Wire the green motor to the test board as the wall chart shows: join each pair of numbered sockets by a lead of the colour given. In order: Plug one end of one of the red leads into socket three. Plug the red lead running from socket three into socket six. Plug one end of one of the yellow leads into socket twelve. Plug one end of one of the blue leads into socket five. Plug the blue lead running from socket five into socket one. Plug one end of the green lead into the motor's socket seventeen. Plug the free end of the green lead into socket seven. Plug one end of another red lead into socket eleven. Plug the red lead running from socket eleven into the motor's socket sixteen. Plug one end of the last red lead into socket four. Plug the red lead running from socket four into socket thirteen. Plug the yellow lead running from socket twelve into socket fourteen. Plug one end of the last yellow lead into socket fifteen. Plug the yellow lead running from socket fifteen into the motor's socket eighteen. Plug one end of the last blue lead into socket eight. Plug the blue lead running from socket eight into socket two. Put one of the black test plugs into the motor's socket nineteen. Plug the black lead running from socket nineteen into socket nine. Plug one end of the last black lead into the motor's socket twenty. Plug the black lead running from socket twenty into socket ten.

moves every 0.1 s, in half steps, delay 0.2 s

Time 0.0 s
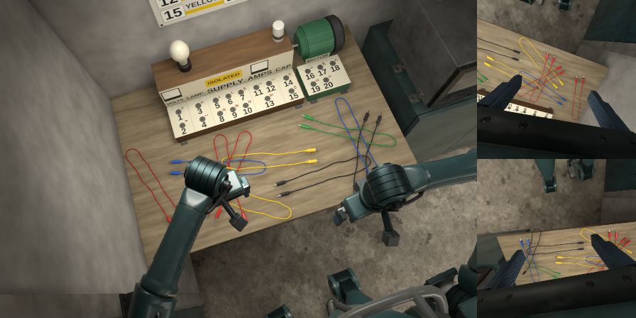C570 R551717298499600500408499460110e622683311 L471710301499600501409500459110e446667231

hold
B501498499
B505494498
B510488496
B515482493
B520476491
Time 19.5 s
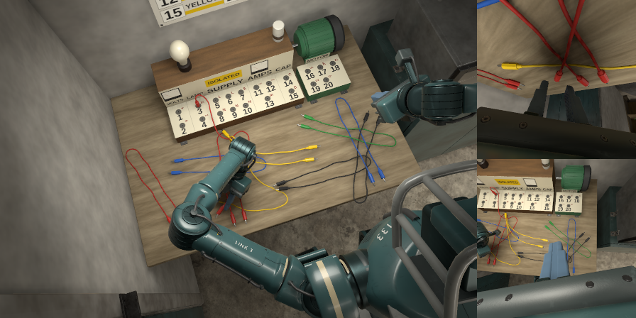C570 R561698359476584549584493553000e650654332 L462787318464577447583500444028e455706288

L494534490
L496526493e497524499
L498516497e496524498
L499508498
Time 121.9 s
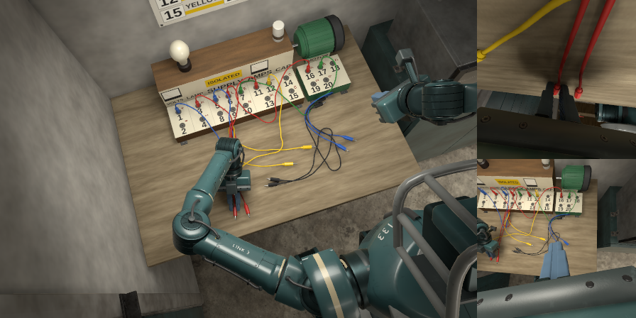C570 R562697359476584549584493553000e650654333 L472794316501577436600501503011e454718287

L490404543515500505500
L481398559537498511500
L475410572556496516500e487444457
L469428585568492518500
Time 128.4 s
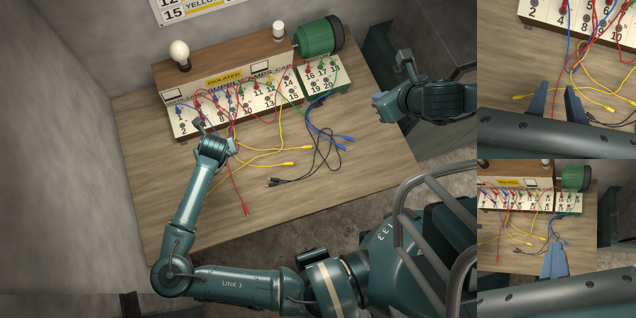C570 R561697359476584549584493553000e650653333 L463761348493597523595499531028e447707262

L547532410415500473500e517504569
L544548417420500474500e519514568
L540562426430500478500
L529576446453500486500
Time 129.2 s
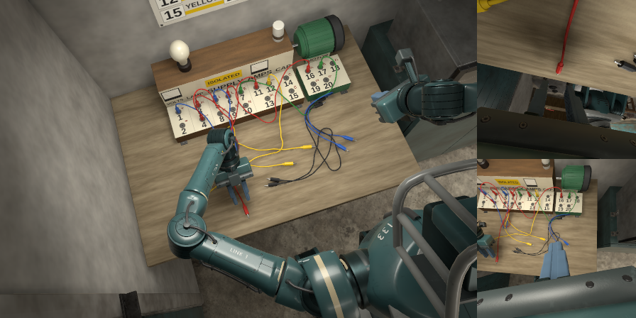C570 R561697359476584549584493553000e650653333 L479783319521576439595500532028e453713284

hold
L500500500
hold
L502502499
L503514494500496500500
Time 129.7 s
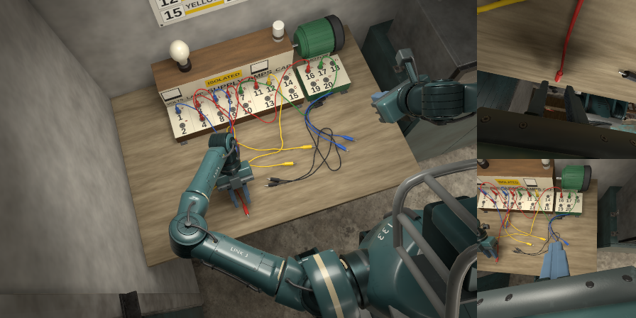C570 R561697359476584549584493553000e650653333 L479787318521576439595500533028e453716284

L506526490
L505532488500496500500
L504532491500496500500
L501524495
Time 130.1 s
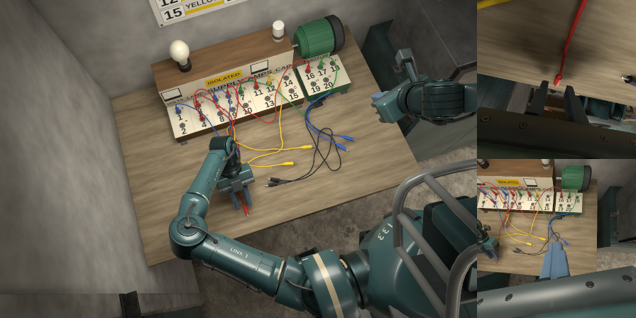C570 R561697359476584549584493553000e650653333 L479789317522576439594500534028e453717284

L501514497
L502506499
hold
L500504500502500499472
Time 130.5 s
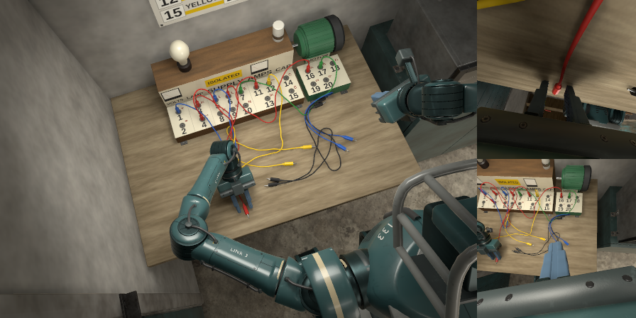C570 R562697359476584549584494553000e650653333 L480794316523576440593500536028e453719284

hold
hold
L507504500
hold
hold
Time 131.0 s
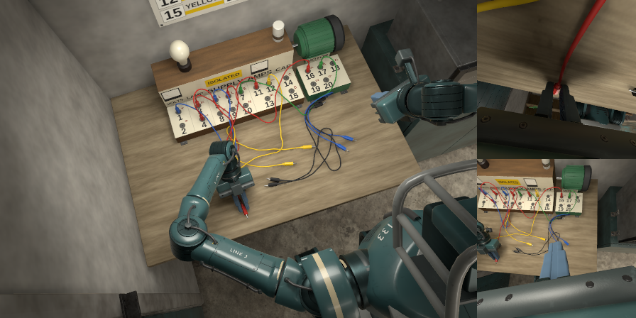C570 R561697359476584549584493553000e650653333 L479794316523577440593500536011e452719283

hold
hold
L500488504
R500500500500500500540 L500468512
R500500500500500500540 L499434526505500501500
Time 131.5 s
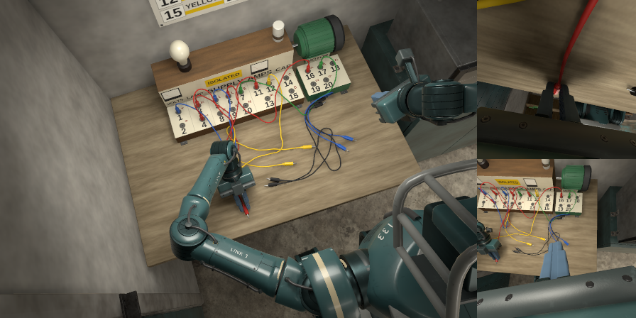C570 R562697359476584549584493553000e650653333 L480794316523577440593500536011e453719283

R500500500500500500540 L501410538510500501500e500458500
R500500500500500500540 L506402559527502503500e499450494
R500500500500500500540 L512408576544504504500e497454488
R500500500500500500540 L516426592558504508500e497460483
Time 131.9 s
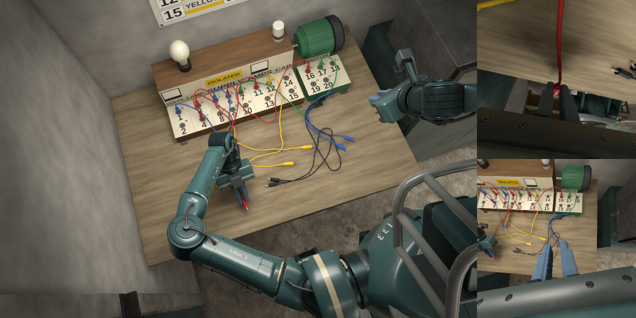C570 R561697359476584549584493553019e650653333 L480782321523579443593499536011e452714283

R500498500500500500540 L522442605567506508500
R500500500500500500540 L523460611573506511500
R500502500500500500540 L525470615575506514500
R500502500500500500540 L525476615576508516500
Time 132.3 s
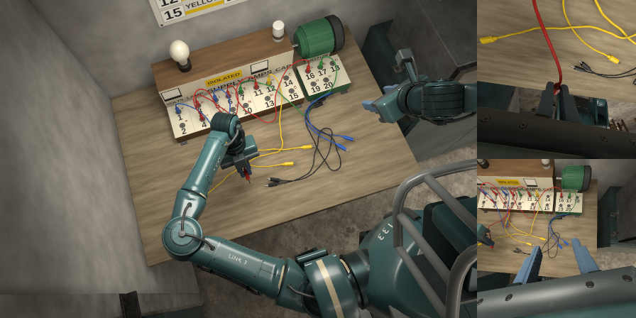C570 R561697359476584549584493553055e650653333 L483766339517596477595491530011e452705281

R500500500500500500538 L525478615578508519500
L527480614578506522500
L528482613576506523500
L531488618569506523500e515516542
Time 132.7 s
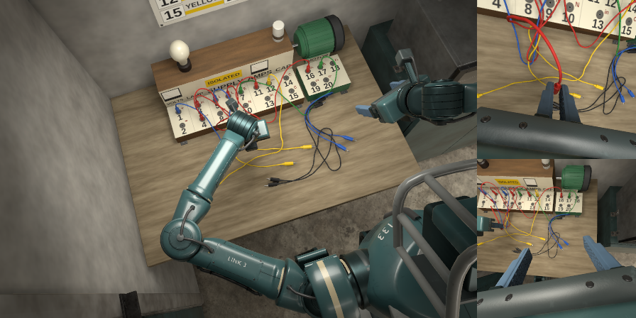C570 R561698359476584549584493553091e650653333 L488760364504595530598489519011e452704280

L533496624558504520500e528522565
L531516625538502513500e544524583
L525540615
L517562581505500501500
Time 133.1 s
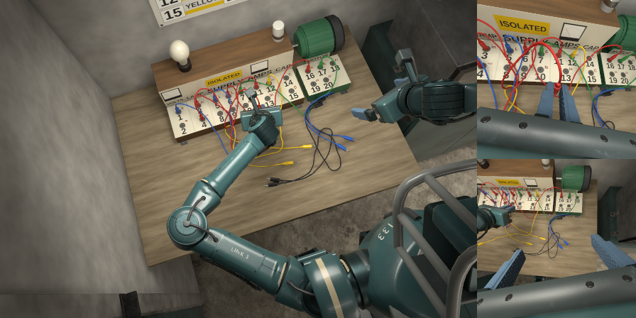C570 R561697359476584549584493553110e650653333 L494756388493570571599498512011e455707289

L509574543
L501564518
L499544505
L500524500
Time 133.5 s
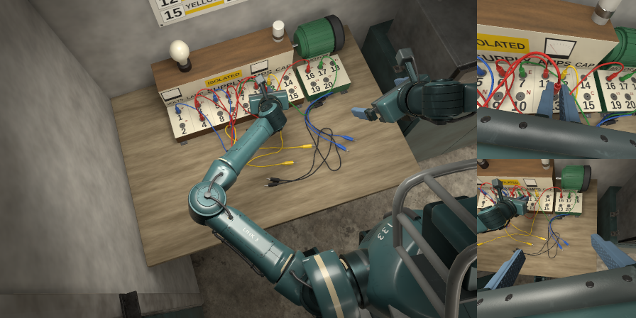C570 R561697359476584549584493553110e650654333 L498767406491564576599500511011e464714303

hold
hold
L500502500
hold
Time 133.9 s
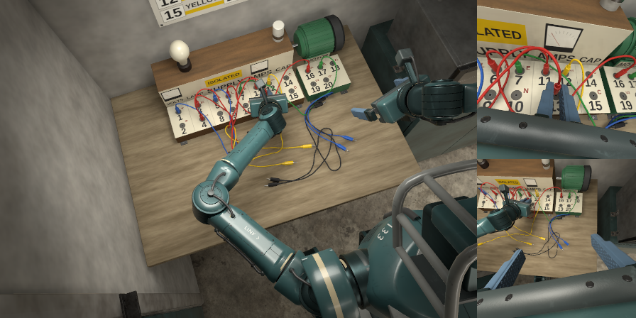C570 R561697359476584549584493553110e650654333 L498773407491564576599500511011e465718304

hold
L505506501
L512512505
L509516504
L503516501e505502504
L500518500
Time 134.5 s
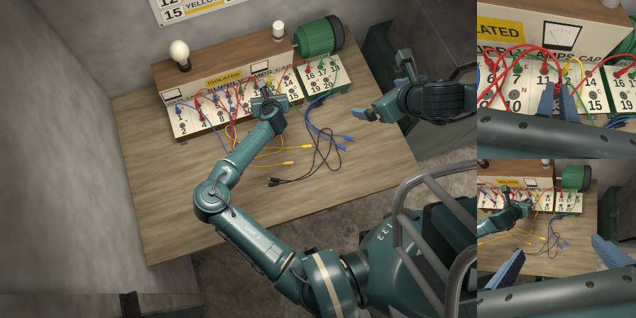C570 R561697359476584549584493553110e650654333 L499774407491564576599500511011e466719304

L500518500
L500516500
hold
hold
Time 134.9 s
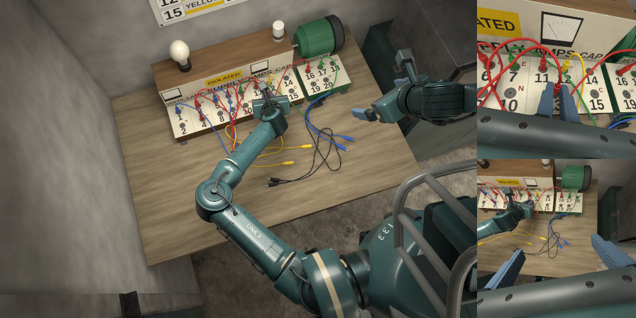C570 R561697358476584549584493553110e650653333 L499777408491564576599500511011e466720305

hold
L499516498497500499500
L498524497495500499500
L498534497493498500500
L497540495
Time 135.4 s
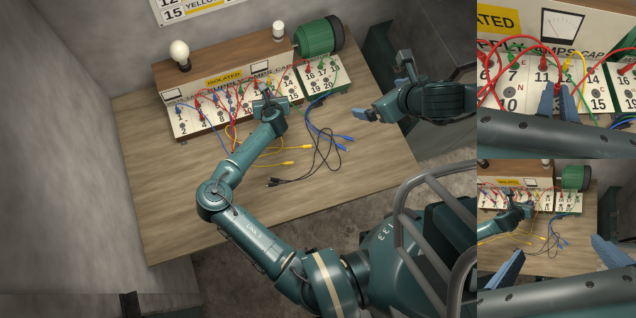C570 R562697358476584549584493553110e650653333 L499778408491564577599500511011e466720305

L497536495497498499500
L496532493500500500500
L497532495488500500500
L496532498476500498500
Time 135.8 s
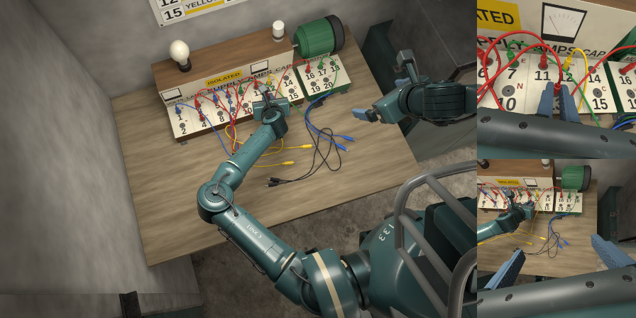C570 R562697358476584549584493553110e650653333 L499780408491562578599500512011e467722305

L496532498483498498500
L495528496497500499500e501502502
L498514497503500501500
L500500500503500501500
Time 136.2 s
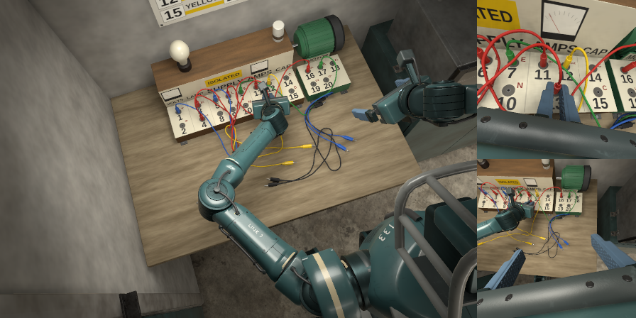C570 R562697358476584549584493553110e650653333 L499780408491566575599500512011e467721306

L500498500
R500500500
hold
hold
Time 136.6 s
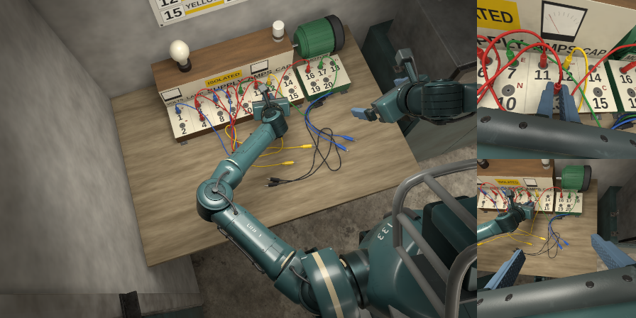C570 R561697359476584549584493553110e650654333 L500780408491564576599500512011e467721305

L500500500500500500510
L500502500500500500513
hold
L502504499
hold
